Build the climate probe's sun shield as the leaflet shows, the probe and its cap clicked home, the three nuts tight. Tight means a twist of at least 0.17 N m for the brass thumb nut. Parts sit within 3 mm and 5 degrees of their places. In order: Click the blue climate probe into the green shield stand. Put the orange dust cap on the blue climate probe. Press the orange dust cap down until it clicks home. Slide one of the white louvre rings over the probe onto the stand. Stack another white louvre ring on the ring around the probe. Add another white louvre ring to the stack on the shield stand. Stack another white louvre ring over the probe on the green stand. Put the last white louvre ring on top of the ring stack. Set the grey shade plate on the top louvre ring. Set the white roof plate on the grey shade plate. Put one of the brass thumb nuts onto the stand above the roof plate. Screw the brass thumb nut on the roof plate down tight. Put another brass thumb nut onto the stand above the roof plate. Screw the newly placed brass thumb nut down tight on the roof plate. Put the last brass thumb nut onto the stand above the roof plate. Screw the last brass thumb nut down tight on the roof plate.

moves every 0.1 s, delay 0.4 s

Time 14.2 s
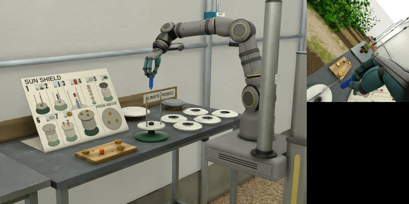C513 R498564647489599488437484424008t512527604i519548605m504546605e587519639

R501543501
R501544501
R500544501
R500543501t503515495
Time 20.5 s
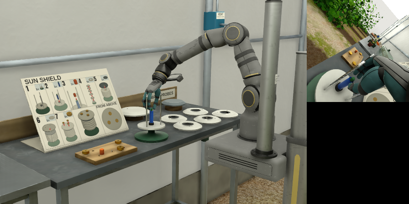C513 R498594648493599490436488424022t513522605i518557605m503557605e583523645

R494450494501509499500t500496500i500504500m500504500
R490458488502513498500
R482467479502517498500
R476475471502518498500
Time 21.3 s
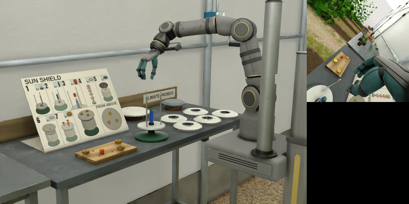C513 R493563641494600495421492439030t513518605i518561605m503561605e587518634

R466516456501523499500
R467522457501523499500
R469527457500522500500
R472532459500522501500
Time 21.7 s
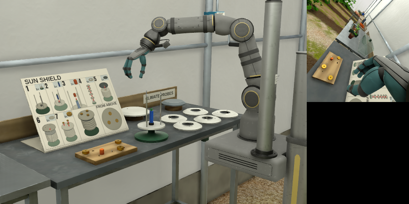C513 R479563624497600498406497465030t513518605i518561605m503561605e583519631

R474536460500522502500
R476540462500523503500
R479544464501523504500
R482547467501522504500
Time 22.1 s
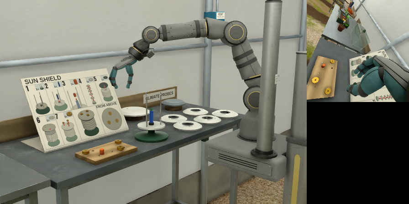C513 R469571610498600499401498489030t513518605i518561605m503561605e573522627

R485550470502522504500
R487552473502522505500
R490553477502521505500
R494551482502519505500
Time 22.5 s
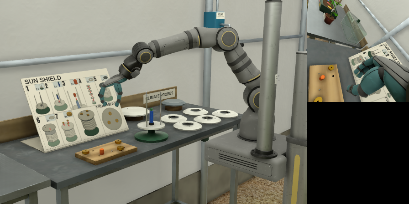C513 R461586596494600501402494517030t513518605i518561605m503561605e564528617

R497542489502516504500
R499530495502512504500
R500516499
hold
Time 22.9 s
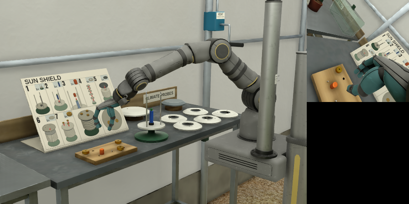C513 R456608586489599507411487544030t513518605i518561605m503561605e555538604

hold
hold
R498505503499500500500
R496511505
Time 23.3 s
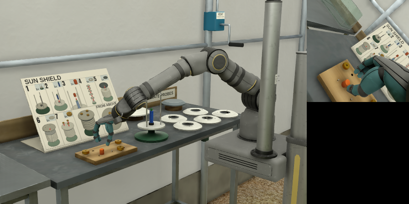C513 R456614585487599509415484551030t513518605i518561605m503561605e553543599

R496516505
R497516504
R499514502
R500512501
R501508501
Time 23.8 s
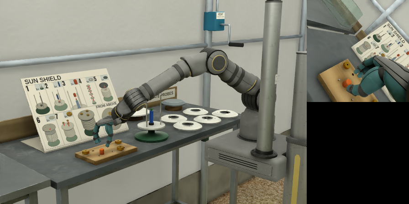C513 R455617586487599508415485551030t513518605i518561605m503561605e552545599

hold
hold
hold
Rt500504500i500497500m500497500
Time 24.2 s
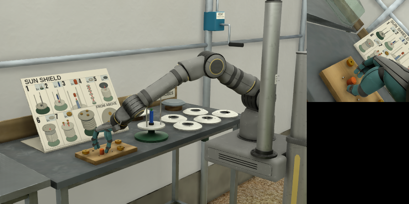C513 R454622586487599508415485551030t513518605i518561605m503561605e551547598

Rt500506500i500495500m500495500
R500499501t500506500i500495500
Rt500505500i500495500m500495500
Rt500504500i500495500m500495500
Rt500504500i500495500m500495500
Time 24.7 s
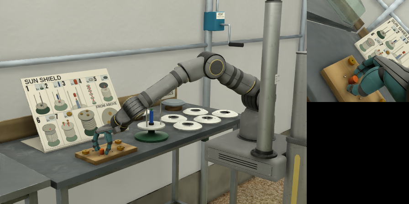C513 R454622586487599508415485551025t513521605i518559605m503558605e551547598

Rt500505500i500495500m500495500
Rt500505500i500494500m500495500
Rt500500499i500499500m500495500
Rt500499499i500500499m500494500
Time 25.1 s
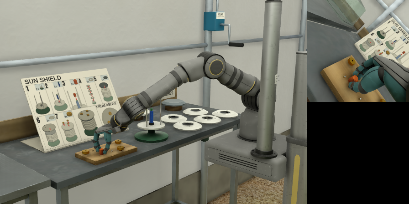C513 R454622586487599508415485551013t513526605i518552606m503552605e551547598

Rm500494499
Rt500504499i500496499m501499499
Rt501510497i499492498m501499498
Rt501514496i499490497m501498498
